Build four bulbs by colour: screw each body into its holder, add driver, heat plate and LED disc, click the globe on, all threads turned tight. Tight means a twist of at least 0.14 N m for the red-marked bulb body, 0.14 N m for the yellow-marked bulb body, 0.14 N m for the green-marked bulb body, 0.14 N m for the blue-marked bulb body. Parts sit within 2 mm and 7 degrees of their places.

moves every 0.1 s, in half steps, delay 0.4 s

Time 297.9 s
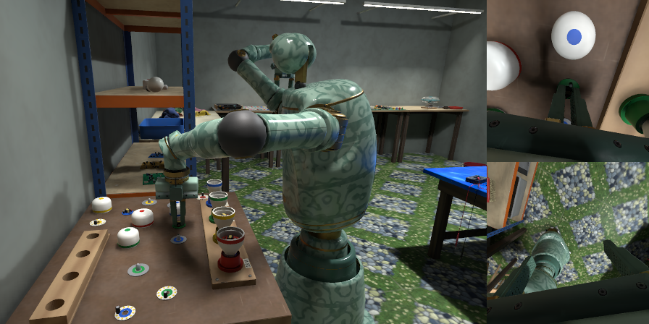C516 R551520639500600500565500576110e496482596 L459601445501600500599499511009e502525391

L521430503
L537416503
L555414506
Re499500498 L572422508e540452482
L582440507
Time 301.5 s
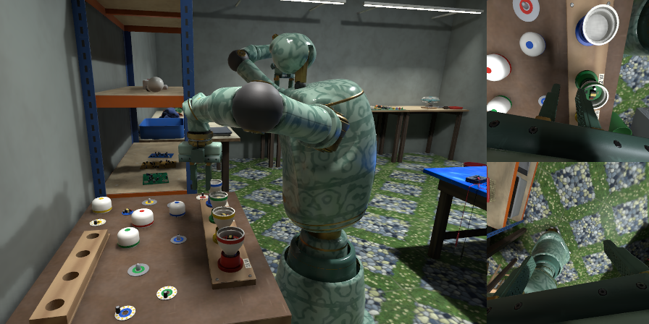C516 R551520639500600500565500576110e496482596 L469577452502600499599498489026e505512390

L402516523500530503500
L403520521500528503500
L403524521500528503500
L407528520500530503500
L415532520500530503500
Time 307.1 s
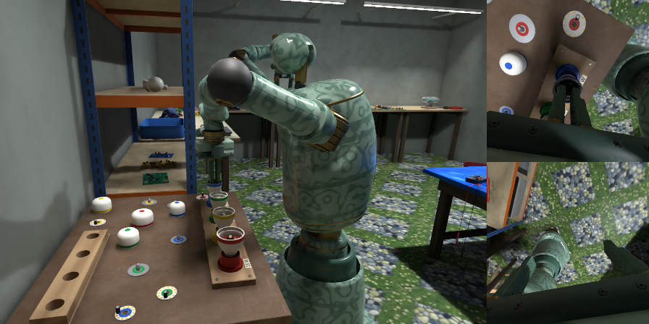C516 R551520639500600500565500576110e496482596 L481580475501600500592500539009e495502408

L503500500500500500504
hold
L500490500
L500476500
L488470502500492500500
L468476506500476500500e501476520
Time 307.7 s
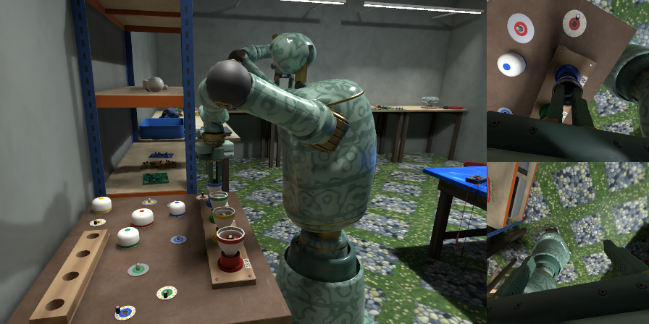C516 R551520639500600500565500576110e496482596 L481581475501600500592499539013e495502408

L445490509500466500513
L427504512500464500500
L415518514500462500500
L412530514500462500500
L419542513498462501500
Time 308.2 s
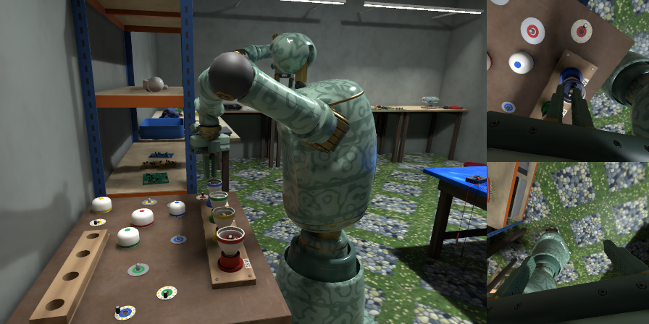C516 R551520639500600500565500576110e496482596 L472576476501600500583499555026e495498411

L431552511500462503500
L450552508500462503500
L470548504501462502500
L486532502501470502500
L496514501
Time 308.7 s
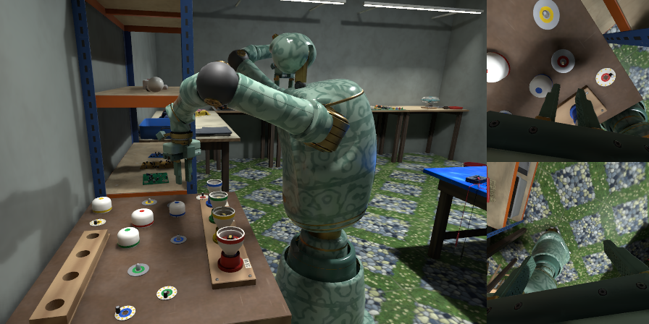C516 R551520639500600500565500576110e496482596 L452585480501600499562500579026e487505422

hold
hold
hold
L503512500
L503526500
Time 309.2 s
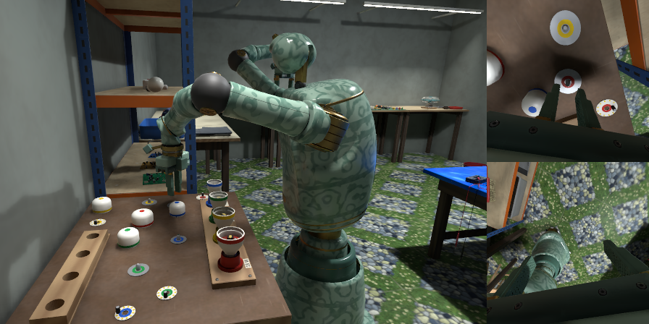C516 R551520639500600500565500576110e496482596 L448592481501600500544500590026e484508425

L502534499
L500532500
L502528499
L502518499
L500508500
L501502502
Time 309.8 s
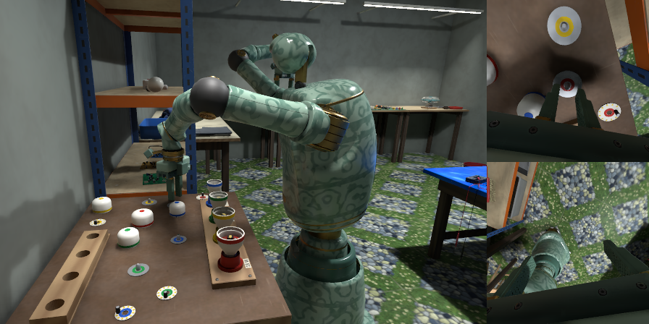C516 R551520639500600500565500576110e496482596 L448598481501600500544500590026e483512425

hold
L502498499500500500474
hold
hold
hold
